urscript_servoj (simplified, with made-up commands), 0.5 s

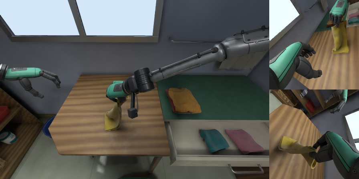R joints 116 21 -126 112 56 -21 32, 435 79 982, 34 2 -94, 15 99 7, 0, tips 16 35 125, 17 50 124, 7 45 63, -10 43 56, -22 42 51. L joints 39 89 -40 95 133 -60 -55, 445 376 1042, 1 -26 -97, -65 73 -20, 60, tips 15 -9 125, 21 -84 125, 4 -84 125, -13 -84 121, -28 -87 109. Torso joints 317. Base. Head 0 41. Camera 109 0 1376, 71 0 -70, 0 -100 0
right: servoj([2.0270, 0.3618, -2.1983, 1.9514, 0.9716, -0.3648, 0.5565])
right: rq_move(255)
right: set_thumb([0.016, 0.035, 0.125])
right: set_index([0.017, 0.050, 0.124])
right: set_middle([0.007, 0.045, 0.063])
right: set_ring([-0.010, 0.043, 0.056])
right: set_little([-0.022, 0.042, 0.051])
left: servoj([0.6840, 1.5530, -0.7034, 1.6534, 2.3272, -1.0451, -0.9596])
left: rq_move(97)
left: set_thumb([0.015, -0.009, 0.125])
left: set_index([0.021, -0.084, 0.125])
left: set_middle([0.004, -0.084, 0.125])
left: set_ring([-0.013, -0.084, 0.121])
left: set_little([-0.028, -0.087, 0.109])
set_torso([0.317])
set_base([0.000, 0.000, 0.0000])
set_head([-0.0010, 0.7197])

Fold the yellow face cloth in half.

right: servoj([2.0435, 0.3597, -2.3160, 1.9207, 1.0066, -0.2197, 0.4345])
right: set_thumb([0.020, 0.073, 0.105])
right: set_index([0.024, 0.020, 0.106])
right: set_ring([-0.010, 0.044, 0.056])
right: set_little([-0.021, 0.041, 0.051])
left: servoj([0.6838, 1.5528, -0.7036, 1.6525, 2.3277, -1.0455, -0.9606])
left: rq_move(96)
left: set_thumb([0.015, -0.010, 0.125])
left: set_little([-0.028, -0.086, 0.109])
